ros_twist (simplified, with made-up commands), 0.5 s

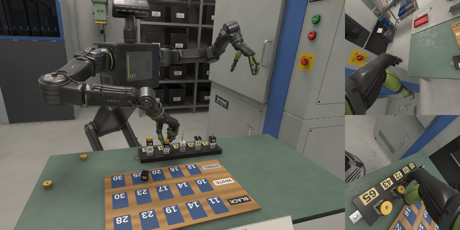R 432 -124 83, 0 -1 -100, 10 99 -1, 18, tips 14 31 124, 24 64 125, 6 64 124, -10 40 60, -21 40 54. L 501 329 337, 0 0 -100, -100 0 0, 96, tips 15 12 123, 21 -106 124, 4 -106 125, -13 -107 122, -28 -104 102. Base. Camera 994 -674 480, -65 68 -34, 71 70 3

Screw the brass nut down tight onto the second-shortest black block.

right_twist: {linear: {x: -0.001, y: 0.001, z: -0.001}, angular: {x: -0.01, y: 0.00, z: -1.39}}
right_gripper: {position: 0.003}
right_thumb: {thumb_x: 0.000, thumb_y: 0.004, thumb_z: -0.002}
right_index: {index_x: -0.001, index_y: -0.007, index_z: -0.002}
right_middle: {middle_x: 0.000, middle_y: -0.007, middle_z: -0.001}
right_ring: {ring_x: 0.000, ring_y: 0.002, ring_z: -0.003}
right_little: {little_x: -0.001, little_y: 0.003, little_z: -0.005}
left_twist: {linear: {x: 0.000, y: 0.000, z: 0.000}, angular: {x: 0.00, y: 0.00, z: 0.00}}
left_gripper: {position: 0.096}
left_thumb: {thumb_x: 0.000, thumb_y: 0.000, thumb_z: 0.000}
left_index: {index_x: 0.000, index_y: 0.000, index_z: 0.000}
left_middle: {middle_x: 0.000, middle_y: 0.000, middle_z: 0.000}
left_ring: {ring_x: 0.000, ring_y: 0.000, ring_z: 0.000}
left_little: {little_x: 0.000, little_y: 0.000, little_z: 0.000}
cmd_vel: {linear: {x: 0.000, y: 0.000}, angular: {z: 0.000}}
